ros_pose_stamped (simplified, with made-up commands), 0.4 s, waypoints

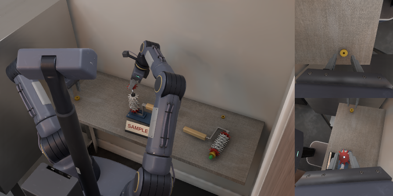R 510 136 211, -15 40 -90, 95 31 -3, 32. L 479 482 54, 0 -1 -100, -100 8 0, 45. Base. Camera -430 -478 1192, 63 36 -69, 46 -89 -4
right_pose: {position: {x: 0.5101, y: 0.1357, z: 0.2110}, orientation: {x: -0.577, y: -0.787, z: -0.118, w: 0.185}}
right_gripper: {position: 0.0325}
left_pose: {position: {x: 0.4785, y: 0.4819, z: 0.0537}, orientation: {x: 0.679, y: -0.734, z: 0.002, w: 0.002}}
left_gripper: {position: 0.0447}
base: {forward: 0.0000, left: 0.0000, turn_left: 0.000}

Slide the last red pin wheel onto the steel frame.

right_pose: {position: {x: 0.5106, y: 0.1379, z: 0.1849}, orientation: {x: -0.581, y: -0.784, z: -0.121, w: 0.181}}
right_gripper: {position: 0.0000}
left_pose: {position: {x: 0.4786, y: 0.4815, z: 0.0540}, orientation: {x: 0.680, y: -0.733, z: 0.005, w: 0.006}}
base: {forward: -0.0002, left: 0.0008, turn_left: 0.001}
